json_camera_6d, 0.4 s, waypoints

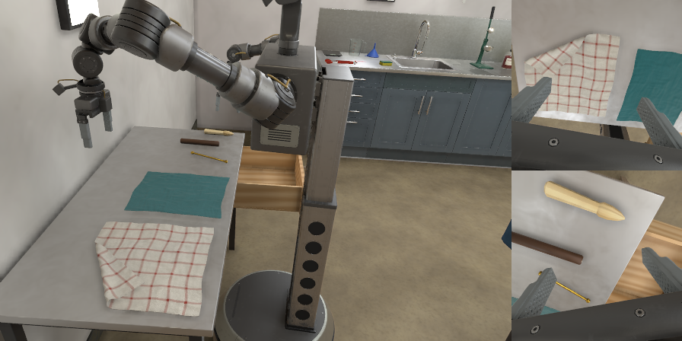R -144 -316 1969, -15 95 27, 87 0 49, 110. L -450 -102 1085, -5 88 48, 13 -47 87, 110. Base. Camera 1631, 5 -88 -48
{"right": {"position": [-0.144, -0.316, 1.969], "rotation": [-0.464, -0.310, 0.830, 0.873, -0.003, 0.488], "gripper": 0.110}, "left": {"position": [-0.450, -0.102, 1.085], "rotation": [-0.990, -0.109, 0.086, 0.127, -0.469, 0.874], "gripper": 0.110}, "base": [0.000, 0.000, 0.000]}

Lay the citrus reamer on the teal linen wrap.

{"right": {"position": [-0.172, -0.308, 1.983], "rotation": [-0.851, -0.262, 0.456, 0.517, -0.262, 0.815], "gripper": 0.110}, "left": {"position": [-0.450, -0.102, 1.085], "rotation": [-0.990, -0.108, 0.086, 0.127, -0.469, 0.874], "gripper": 0.110}, "base": [0.000, 0.000, 0.000]}
